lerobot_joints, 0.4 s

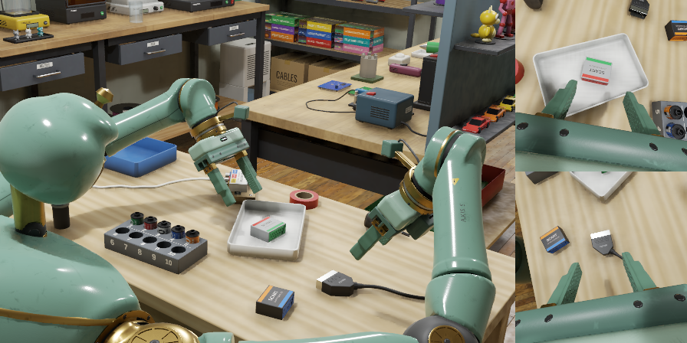R joints 120 58 -63 84 -107 123 -88, 608 -296 952, 8 54 -84, 99 -16 -1, 61. L joints 118 13 -65 50 -106 107 -88, 705 18 918, -5 -63 -77, -100 9 -1, 69. Torso joints 76. Camera -286 -657 1451, 78 50 -38, 56 -83 3
{"right_j1.pos": 119.7, "right_j2.pos": 57.7, "right_j3.pos": -63.3, "right_j4.pos": 83.6, "right_j5.pos": -106.6, "right_j6.pos": 123.4, "right_j7.pos": -87.6, "right_grip.pos": 55, "left_j1.pos": 118.3, "left_j2.pos": 12.8, "left_j3.pos": -65.5, "left_j4.pos": 50.4, "left_j5.pos": -105.6, "left_j6.pos": 107.4, "left_j7.pos": -87.7, "left_grip.pos": 63, "t1.pos": 75.8}

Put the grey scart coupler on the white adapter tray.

{"right_j1.pos": 119.7, "right_j2.pos": 57.7, "right_j3.pos": -63.3, "right_j4.pos": 83.5, "right_j5.pos": -106.7, "right_j6.pos": 123.4, "right_j7.pos": -87.6, "right_grip.pos": 55, "left_j1.pos": 120.3, "left_j2.pos": 16.8, "left_j3.pos": -64.7, "left_j4.pos": 56.8, "left_j5.pos": -104.7, "left_j6.pos": 110.1, "left_j7.pos": -84.7, "left_grip.pos": 63, "t1.pos": 75.7}
